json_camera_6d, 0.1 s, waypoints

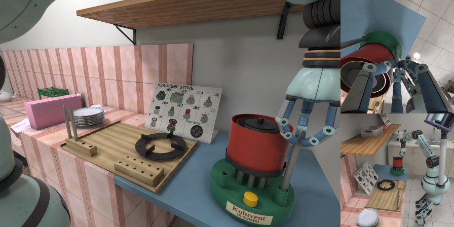R 281 55 347, -1 95 32, -61 25 -75, 7, tips 0 -13 145, 9 4 145, -11 6 145. Base. Camera 406, 1 -95 -32
{"arm": {"position": [0.281, 0.055, 0.347], "rotation": [0.794, 0.201, -0.573, -0.607, 0.249, -0.755], "gripper": 0.007, "thumb": [0.000, -0.013, 0.145], "index": [0.009, 0.004, 0.145], "middle": [-0.011, 0.006, 0.145]}, "base": [0.000, 0.000, 0.000]}

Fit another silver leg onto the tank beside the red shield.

{"arm": {"position": [0.281, 0.058, 0.348], "rotation": [0.795, 0.199, -0.573, -0.606, 0.250, -0.755], "gripper": 0.004, "thumb": [-0.002, 0.007, 0.133], "index": [-0.006, -0.005, 0.135], "middle": [0.011, -0.011, 0.127]}, "base": [0.000, 0.000, 0.001]}
